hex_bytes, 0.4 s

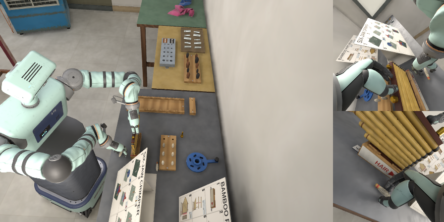R -193 1051 546, 1 100 3, 96 0 -26, 24, tips 13 21 104, 18 58 105, 3 58 105. L -115 891 592, -2 100 5, -31 -6 95, 20, tips 13 -23 105, 17 -55 105, 4 -56 105. Base. Camera 1063, 4 78 62, 100 -5 0

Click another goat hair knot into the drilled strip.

7FA7F87FC800800800CE27FE82B7FF8007BF7FF8007CA7FF800800800800800800AE580080080080A7E6804800800800800800800
